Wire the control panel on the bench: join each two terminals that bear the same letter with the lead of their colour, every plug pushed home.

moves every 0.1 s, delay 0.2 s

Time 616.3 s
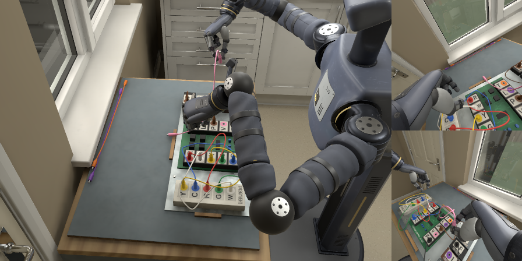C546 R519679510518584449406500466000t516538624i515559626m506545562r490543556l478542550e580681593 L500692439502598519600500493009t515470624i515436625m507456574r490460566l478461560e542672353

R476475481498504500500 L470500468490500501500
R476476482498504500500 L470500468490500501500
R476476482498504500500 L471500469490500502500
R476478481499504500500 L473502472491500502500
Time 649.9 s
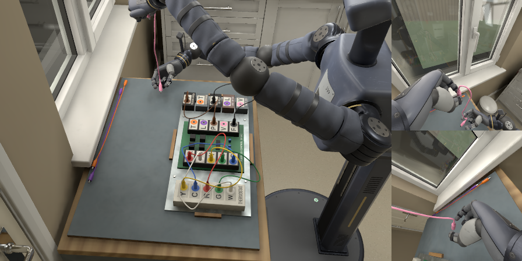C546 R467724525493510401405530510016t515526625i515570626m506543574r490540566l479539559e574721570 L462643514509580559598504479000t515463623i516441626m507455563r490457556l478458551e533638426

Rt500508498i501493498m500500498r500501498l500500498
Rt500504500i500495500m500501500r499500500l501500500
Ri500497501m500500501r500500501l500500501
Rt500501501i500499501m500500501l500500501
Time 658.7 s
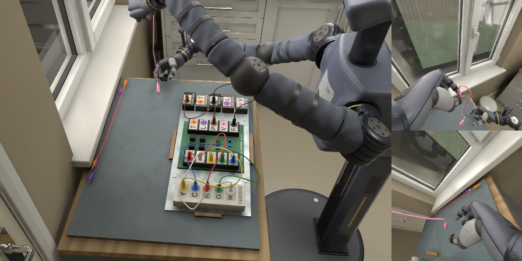C546 R468724536493509401405530510022t515522624i515573626m506543574r490540566l478539560e574719572 L462643514509580559598504479000t515463624i516441626m507455563r490457556l478458551e533638426

R500500500
hold
Rt500501500
hold
R500500499t500502501i500499500
R498500495500499500500t500503500i500494499l501500499
R495500491500498499500t500501500i500499499l501500500
R493500487499498498500
R492501485499498498500i500502500
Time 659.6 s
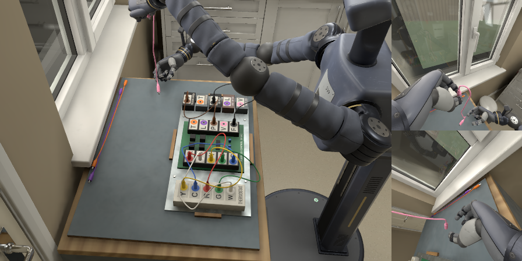C546 R468724536494509401405530509018t515524624i515571626m506543574r490540566l478539560e574719572 L462643514509580559598504479000t515463624i516441626m507455563r490457556l478458551e533638426

R493501485500498498500
R495500485500498499500
R498500487
R500501489
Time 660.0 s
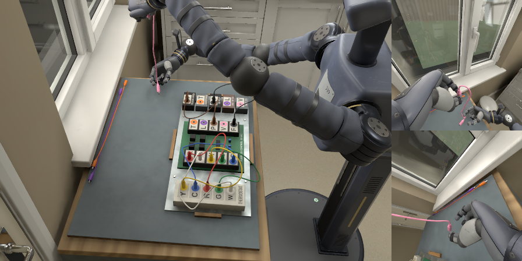C546 R465724530497509400406532506018t515524624i515571625m506543574r490540566l479539560e569719569 L462643514509580559598504479000t515463624i516441626m507455563r490457556l478458551e533638426

R500501491
R500500493
R500500496
hold
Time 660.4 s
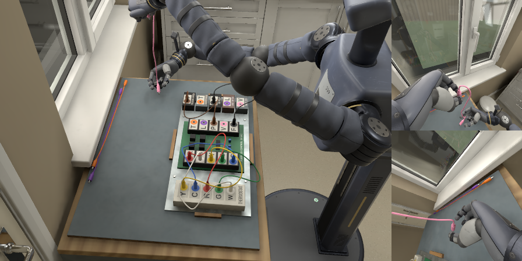C546 R464725525498509400406532505018t515524624i515571625m506543574r490540566l479539560e568720567 L462643514509580559598504479000t515463624i516441626m507455563r490457556l478458551e533638426

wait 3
Rt500504500i500497500
hold
Rt500504500i500497500
Rt500504500i500497500
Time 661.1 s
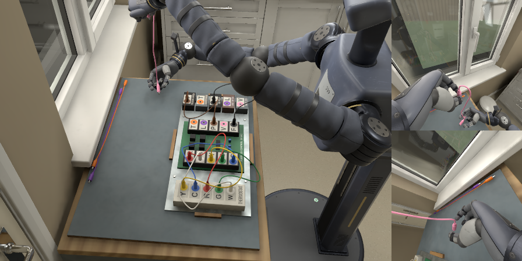C546 R464725524498509400406532505017t515525624i515571625m506543574r490540566l479539560e568720567 L462643514509580559598504479000t515463624i516441626m507455563r490457556l478458551e533638426

Ri500497500
Rt500503500i500497500
Rt500503500i500497500
Rt500503500i500497500
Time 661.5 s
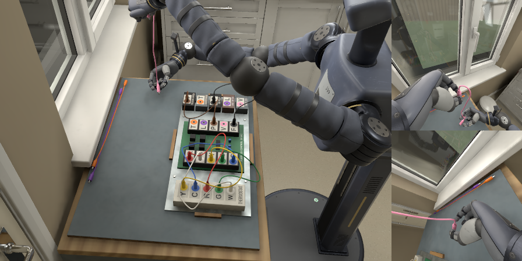C546 R464725524498509400406532505010t515530624i516567626m506543574r490540566l479539560e568720567 L462643514509580559598504479000t515463624i516441626m507455563r490457556l478458551e533638426

Rt500503500i500497500
Rt499503500i500496500
Rt499503500
Rt499504500i500496500
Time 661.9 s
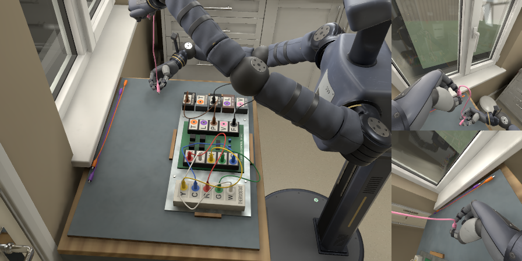C546 R464725524498509400406532505005t516534624i516564626m506543574r490540566l479539560e568720567 L462643514509580559598504479000t515463624i516441626m507455563r490457556l478458551e533638426

Rt500504500i500496500
Rt500501499i500498499
Rt501506498i501493498m500500499r500500499l500500499
Rt502511496i502488496m500500497r500500497l500500497
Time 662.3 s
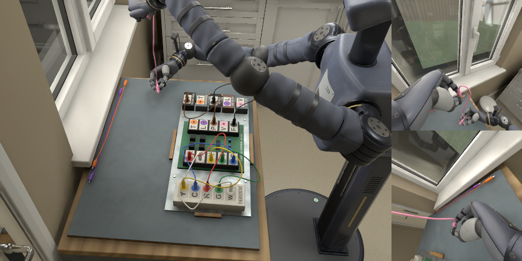C546 R464725524498509400406532505001t515536625i516561626m506543574r490540566l479539560e568720567 L462643514509580559598504479000t515463624i516441626m507455563r490457556l478458551e533638426

Rt502514495i502486495
Rt502514495m500500497r500500497l501500497
Ri502486495m500500497r500500497l501501497
Rm500500497
